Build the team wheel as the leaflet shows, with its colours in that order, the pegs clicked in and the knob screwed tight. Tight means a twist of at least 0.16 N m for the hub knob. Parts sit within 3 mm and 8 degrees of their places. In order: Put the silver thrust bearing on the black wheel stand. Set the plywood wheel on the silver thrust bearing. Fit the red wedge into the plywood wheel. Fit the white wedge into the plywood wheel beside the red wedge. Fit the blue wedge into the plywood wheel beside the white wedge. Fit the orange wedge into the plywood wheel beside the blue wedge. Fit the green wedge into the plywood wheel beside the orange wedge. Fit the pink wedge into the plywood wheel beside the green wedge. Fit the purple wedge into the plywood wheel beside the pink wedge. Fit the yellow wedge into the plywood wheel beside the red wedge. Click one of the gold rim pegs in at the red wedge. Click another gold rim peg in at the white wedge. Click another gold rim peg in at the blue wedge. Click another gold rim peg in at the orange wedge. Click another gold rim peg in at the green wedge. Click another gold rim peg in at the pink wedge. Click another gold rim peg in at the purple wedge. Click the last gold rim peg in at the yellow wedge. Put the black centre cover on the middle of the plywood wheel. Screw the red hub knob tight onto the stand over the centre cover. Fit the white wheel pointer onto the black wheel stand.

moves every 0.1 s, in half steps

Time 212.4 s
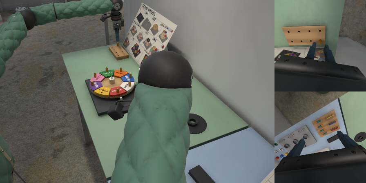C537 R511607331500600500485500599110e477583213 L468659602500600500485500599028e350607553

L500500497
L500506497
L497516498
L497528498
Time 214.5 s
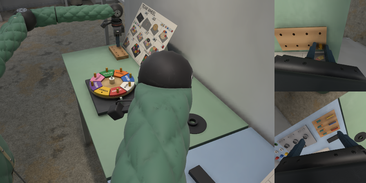C537 R511607331500600500485500599110e477583213 L468669602500600500485500599020e350608553

hold
hold
L497492498
L497484498
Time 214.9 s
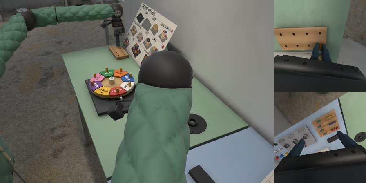C537 R511607331500600500485500599110e477583213 L468668602500600500485500599011e350608553

L498466496
L499430492
L499398479500498500500
L496394439500496500500e497478498
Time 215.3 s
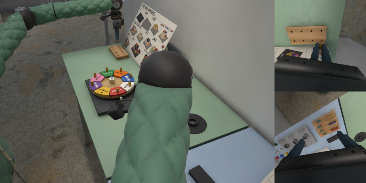C537 R511607331500600500485500599110e477583212 L468654599500600500484500599011e350606553

L492412398500494500500e486488499
L490438372500494500500e476498499
L488462358499494502500e476504499
L489482353499494502500e483504499
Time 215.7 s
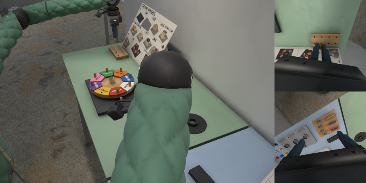C537 R511607330500600500485500599110e477583213 L466643573500600501480499598011e343606553

L488492350497492500500e490506500
L488496348497492500500e493502500
L488498348497492500500e503496500
L489498346497492500500e510490500
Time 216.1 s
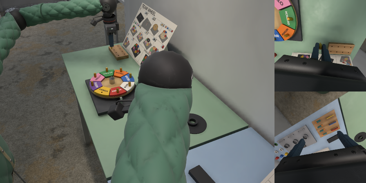C537 R511607330500600500485500599110e478583213 L464642543500600501474499597011e339607553

L488498350497492500500
L488500348497492500500
L488500348499492502500
L489500346499494502500e547464498
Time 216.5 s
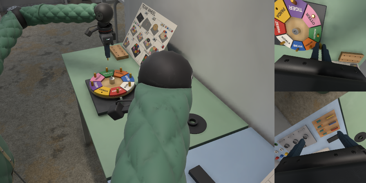C537 R511607331500600500485500599110e478583213 L462642512500600501469499595011e343605553

L488500350498494499500e551462496
L489504349498494499500e559458495
L487512352497494500500e572458492
L490522364497494500500e572458492
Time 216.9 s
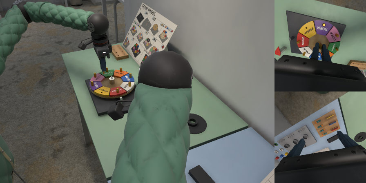C537 R511607330500600500485500599110e478583213 L460644483500600501465499594011e353597552

L491532383497494500500
L493540417
L494540448
L497528478
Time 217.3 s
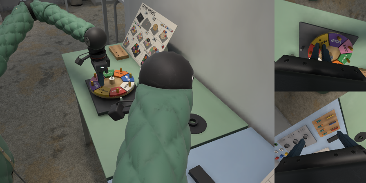C537 R512607330500600500485500599110e478583213 L459652468500600500463500593011e363593550

L498514493
hold
L497500498
hold
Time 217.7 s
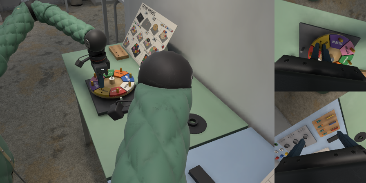C537 R511607330500600500485500599110e478583213 L459654467500600500463500593011e364594550

hold
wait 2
L499498502
hold
hold
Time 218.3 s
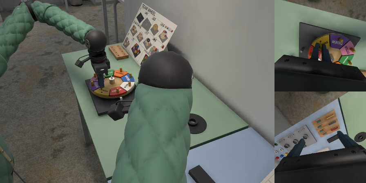C537 R511607330500600500485500599110e478583213 L459654468500600500463500593011e364594551

L498498499
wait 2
L497504498
L496510499
L496512499
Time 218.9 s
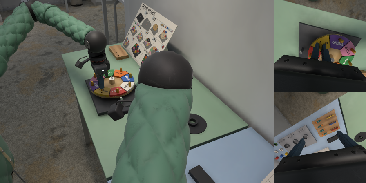C537 R511607330500600500485500599110e478583213 L459655468500600500463500593011e364594551

L498508499
L498508499
L498508499
L498508499
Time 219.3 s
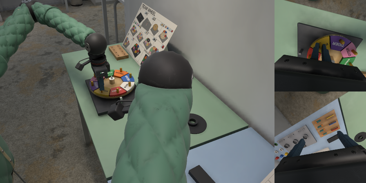C537 R511607330500600500485500599110e478583213 L459658468500600500463500593011e364595551

L498504499
L498502499
hold
hold
hold
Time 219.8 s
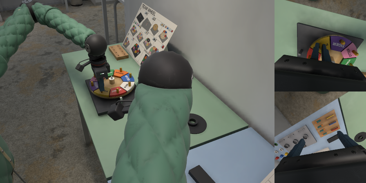C537 R511607330500600500485500599110e478583213 L459659468500600500463500593011e364596551

L498506499
L498514499e512496497
L498516499
L498512499
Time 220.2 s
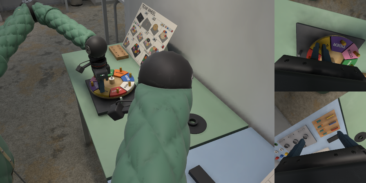C537 R511607330500600500485500599110e478583213 L459660468500600500463500593011e364595551

L498514499
hold
L498508499
hold
L498500499
L498496499
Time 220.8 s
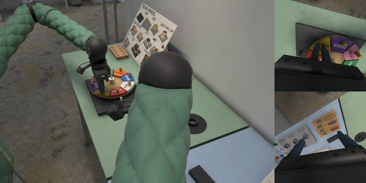C537 R511607330500600500485500599110e478583213 L459661468500600500463500593011e365596551

L498494499
hold
hold
hold
L497498498500500500540
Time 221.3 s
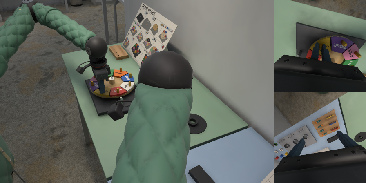C537 R511607330500600500485500599110e478583213 L459661468500600500463500593011e365596551

L497498498500500500540
L497498498500500500540
L498498499500500500531
hold
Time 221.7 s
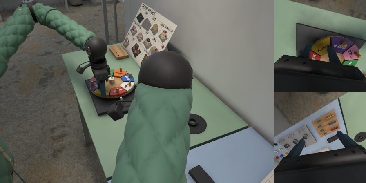C537 R511607330500600500485500599110e478583213 L459661467500600500463500593056e365596551

hold
L498490499
L498480499
L511460496
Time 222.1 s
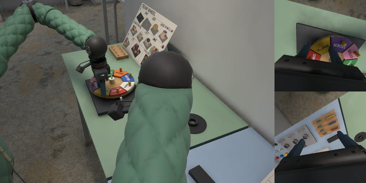C537 R511607330500600500485500599110e478583213 L459660467500600500463500593060e364595551

L531440486500498500500
L563438473500496500500e577444475
L599462459500494500500e617440461
L624484449501494498500e639444452
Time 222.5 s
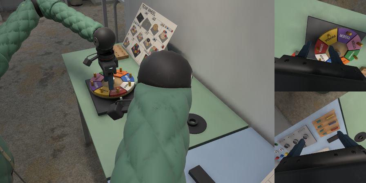C537 R511607330500600500485500599110e478583213 L471650463500600500461500592060e378586547

L628500447500494500500e645460445
L627504448500494500500e638468441
L626506450501492498500e633478438
L628508447500492497500e633488431
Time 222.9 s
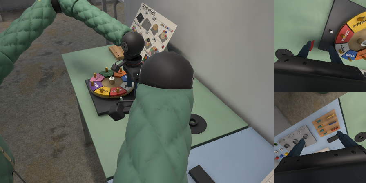C537 R512607330500600500485500599110e478583213 L498651452499600500456499590060e405578535

L626510447500492497500e625496429
L626512450500494497500e620502425
L628512451500494497500e618508421
L628514451500492497500e615512414
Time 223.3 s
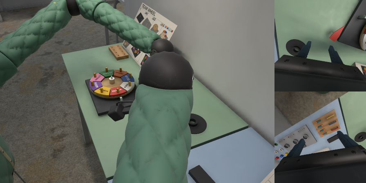C537 R512607330500600500485500599110e477583213 L525653442499600500452500588060e428577521

L628520451501492498500e613522410
L618526454501494498500e604532413
L607534458500496497500e595540419
L580538471500496497500e571540436
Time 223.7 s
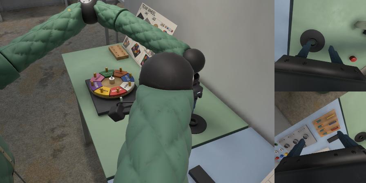C537 R512607330500600500485500599110e477583213 L550659432499600500448499585060e448581504

L553540483e554538453
L525534494e533532473
L508520499
L500508500
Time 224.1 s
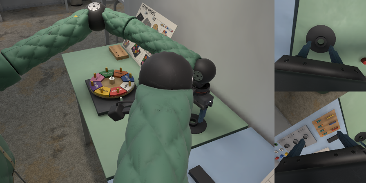C537 R512607330500600500485500599110e477582213 L558666429500600500447500585060e454585499

hold
hold
hold
hold
hold
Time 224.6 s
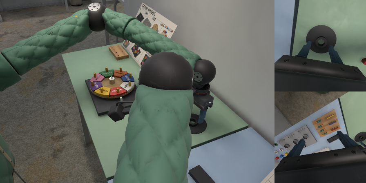C537 R512607330500600500485500599110e477582213 L558666429500600500447500585060e454585498

hold
L496496505
hold
hold
hold
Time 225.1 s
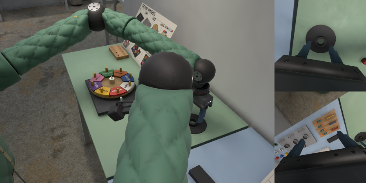C537 R512607330500600500485500599110e477582213 L558666430500600500447500585060e454585499

L496508502
L494518505
L494530505
L495534504
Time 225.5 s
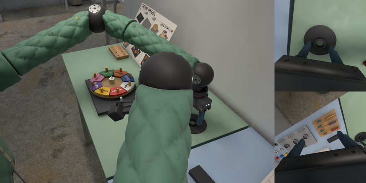C537 R512607330500600500485500599110e477582213 L557671430500600500447500585060e454587500

L496526502
L496514502
hold
hold
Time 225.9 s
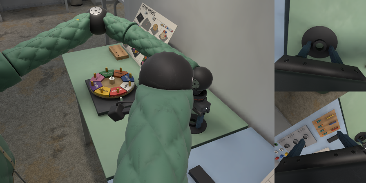C537 R512607330500600500485500599110e477582213 L557674430500600500447500585060e454589500

hold
L499496502500500500460
L499498502500500500460e512508487
L497498500498500499460e510508490
L497496500498500499460e509508492
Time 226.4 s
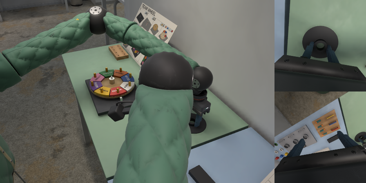C537 R512607330500600500485500599110e477583213 L557674430500600500447500585043e454589500

L496498502500500500490
L499498502500500500490
L497492500500500500490
L497482500
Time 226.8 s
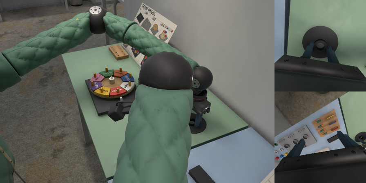C537 R512607330500600500485500599110e477582213 L557674430500600500447500585043e454589500

L487456508
L470426520500498500500e479472514
L445412539e456460534
L418418555500498500500
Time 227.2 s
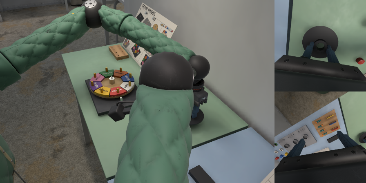C537 R512607330500600500485500599110e477582213 L551662434500600500446500584043e448582504

L397440570500498500500
L389460576499498502500e412490576
L388474578499496502500e407496575
L384482580e400504575
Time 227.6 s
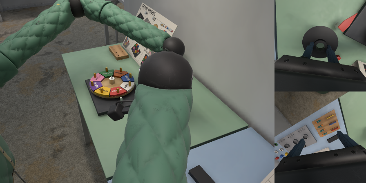C537 R512607330500600500485500599110e477583213 L530652449501600500445501583043e427577522

L383486577500496503500e398510571
L383488577e395514566
L381486580
L382488579500498500500
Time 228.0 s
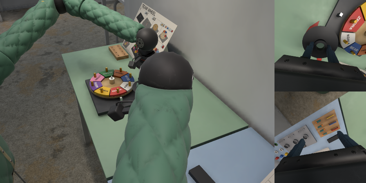C537 R511607330500600500485500599110e477583213 L506650464501600500443500582043e403579536

L381490580500496500500e376534557
L381492580e375536548
L389494574500498503500
L397500570500498503500
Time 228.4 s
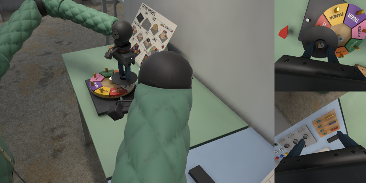C537 R511607330500600500485500599110e478583213 L482649480501600500442501581043e374587548

L418506555
L439512541502498501500
L462512524
L483508509
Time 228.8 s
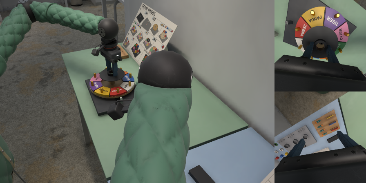C537 R511607331500600500485500599110e478583213 L469651489501600500441500580043e359596551

L493504502
hold
L497498498
hold
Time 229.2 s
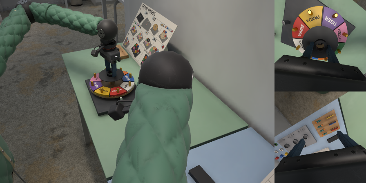C537 R512607330500600500485500599110e478583213 L468652490500600500441500580043e358597552

hold
hold
hold
L501496496
L502496494
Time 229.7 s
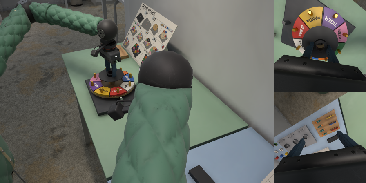C537 R511607331500600500485500599110e478583213 L469652490500600500441500580043e358597552

hold
hold
hold
L497502498
L497506498
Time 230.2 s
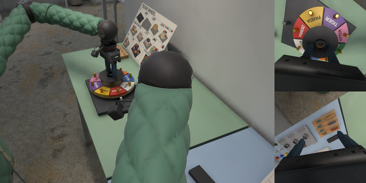C537 R511607330500600500485500599110e478583213 L469652489500600500441500580043e359597552

L498512499
L498514499e511496498
L498512499
L498504499
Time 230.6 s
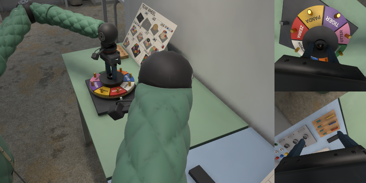C537 R511607330500600500485500599110e478583213 L469655489500600500441500580043e359597552

hold
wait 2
L500498497
L500502497
L498504499
